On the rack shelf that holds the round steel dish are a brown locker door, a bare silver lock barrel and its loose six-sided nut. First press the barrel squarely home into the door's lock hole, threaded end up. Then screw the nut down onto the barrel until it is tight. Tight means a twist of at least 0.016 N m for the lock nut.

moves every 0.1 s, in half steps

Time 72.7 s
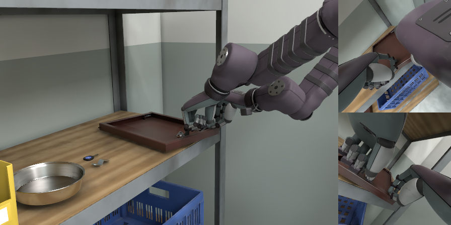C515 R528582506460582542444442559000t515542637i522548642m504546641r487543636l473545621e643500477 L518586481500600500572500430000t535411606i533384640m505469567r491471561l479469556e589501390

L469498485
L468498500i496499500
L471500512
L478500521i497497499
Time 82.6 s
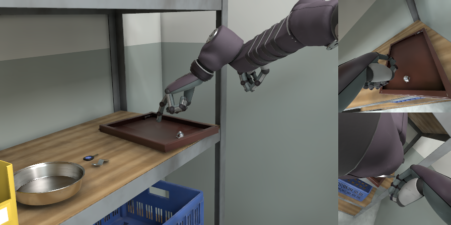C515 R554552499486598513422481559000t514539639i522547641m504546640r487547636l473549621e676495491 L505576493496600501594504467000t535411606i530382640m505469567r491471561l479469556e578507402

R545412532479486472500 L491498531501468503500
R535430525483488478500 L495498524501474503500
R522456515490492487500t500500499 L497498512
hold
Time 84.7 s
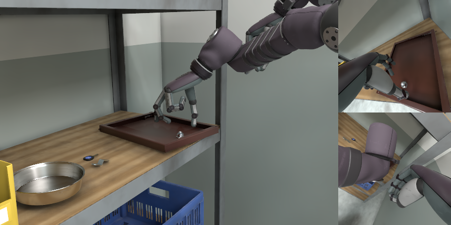C515 R561539504500600500416500554000t514538638i522547641m504545640r487547636l473549621e677495492 L503576498495600501599505484091t519509642i524390641m506416639r492469568l478469560e577510410

Lt496515496m501475502r500499502
Lt499505498
hold
Lt500494502i500505500m500505500
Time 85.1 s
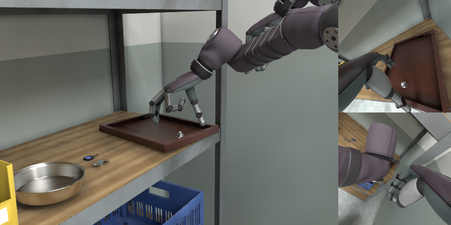C515 R561539504500600500416500554000t514538638i522547641m504545640r487547636l473549621e677495492 L503576498495600501599505484114t516525637i524391640m507391641r492468570l477468562e577510410

Lt499483503i500512500m500511500
Li500512500m500511500
Li500512500m500511499
Li500512500m500512500
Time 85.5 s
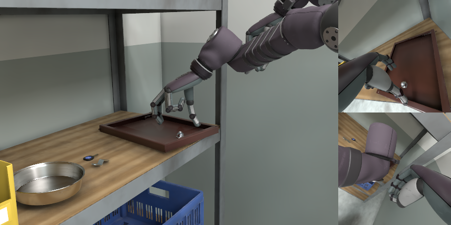C515 R561539504500600500416500554000t514538638i522547641m504545640r487547636l473549621e677495492 L503576498495600501599505484088t515508642i524405641m507405641r492468570l477468562e577510410

Rt501500500 Li500512500m500512500
Lt500497498i500512500m500512500
Lt500493499i500512500m500512500
Lt500491499i500512500m500512500
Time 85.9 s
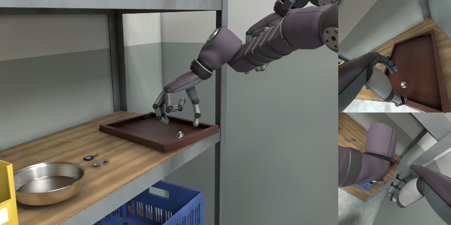C515 R561539504500600500416500554000t514538638i522547641m504545640r487547636l473549621e677495492 L503576498495600501599505484066t515503640i524422641m507421641r492468570l477468562e577510410

Lt500489500i500512500m500512500
Lt500490500i500512500m500512500
Lt500491500i500505500m500505500
Lt500491500i500505500m500505500
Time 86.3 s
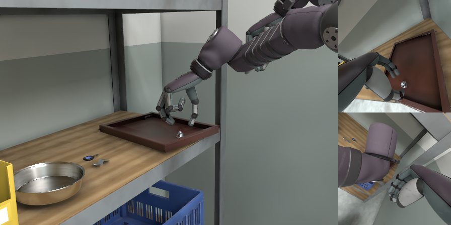C515 R561539504500600500416500554000t514538638i522547641m504545640r487547636l473549621e677495492 L503576498495600501599505484039t515490640i524436641m507436641r492468570l477468562e577510410

Lt500491500
Lt500491500
Lt500499499i500502499m500502499
Lt501493498i499504498m500504498r500499497l500500498
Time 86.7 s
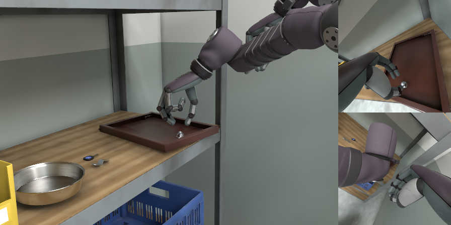C515 R561539504500600500416500554000t514538638i522547641m504545640r487547636l473549621e677495492 L503576498495600501599505484027t515480640i524439641m507439641r492468570l477468562e577510410

Lt500498500i500501500m500501500r499500500l501500500
Lt501491499i500503499m500503499r500500498l500500499
Lt501486498i499505499m499505498r500500496l500499497
Lt500502501i500497501m500497501r500500501l500500501
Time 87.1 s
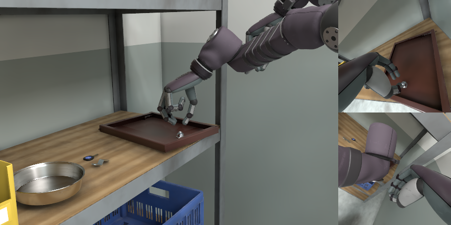C515 R561539504500600500416500554000t514538638i522547641m504545640r487547636l473549621e677495492 L503576498495600501599505484016t516473638i523442639m506442639r491468568l478468561e577510410

L501504498m500495502
L501512498
L501518498
L503518499
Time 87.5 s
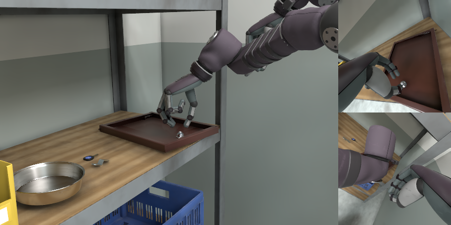C515 R561539504500600500416500554000t514538638i522547641m504545640r487547636l473549621e677495492 L503578498495600501599505484024t515477640i523439641m506439640r491468570l478468562e577510410

L503510499500498500500
L503504499
hold
hold
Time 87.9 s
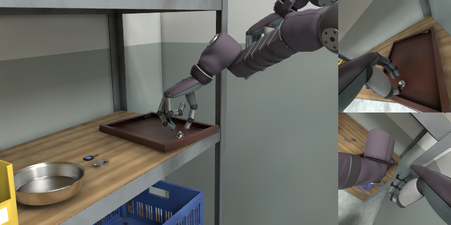C515 R561539504500600500416500554000t514538638i522547641m504545640r487547636l473549621e677495492 L503579498495600501599505485024t515478640i523439641m506439640r491468570l478468562e577510411

L501508498500500496500
L502518496500500489500
L500524496
L500522496500500496500
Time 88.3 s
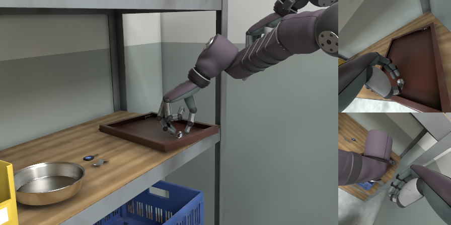C515 R561539504500600500416500554000t514538638i522547641m504545640r487547636l473549621e677495492 L503582498499600500599501485024t515478640i523439641m506439640r491468570l478468562e575511411

L501520498
L503516499
L503510499
hold
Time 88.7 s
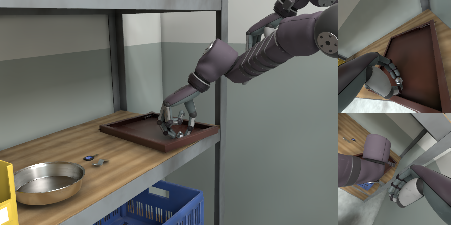C515 R561539504500600500416500554000t514538638i522547641m504545640r487547636l473549621e677495492 L503585498499600500599501485024t515478640i523439641m506439640r491468570l478468562e575511411

hold
Lt500495500i500505500m500505500
hold
Lt500495500i500505500m500505500
Lt500500499i500505500m500505500
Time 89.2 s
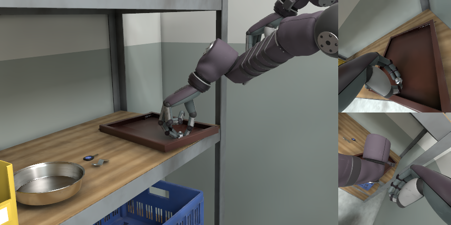C515 R561539504500600500416500554000t514538638i522547641m504545640r487547636l473549621e677495492 L503585498500600500599500485017t515475640i524443641m506444641r491468570l478468562e575511411

Li500505500m500505500
Lt500499500i500501500m500501500
Lt500494499i500501499m500500499r500500499l500500499
Lt501491499i499502499m500501499r500499497l500500497
L503500499498508499500m500502499r500500496
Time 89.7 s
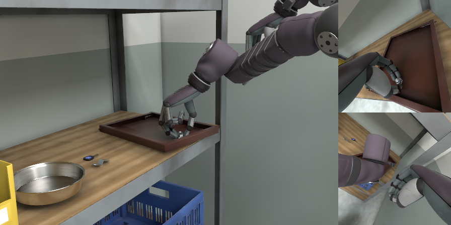C515 R561539504500600500416500554000t514538638i522547641m504545640r487547636l473549621e677495492 L503585498499600500599501485014t515474639i524445641m506446640r491467568l478468561e575511411

L500500500498542499500i499504499m500503499r500500496l500500497
L500502500500580500500r500499496l500499497
L500502500501602498500m500504498r500499497l500499497
L500502500502602501500m500503498r500499497
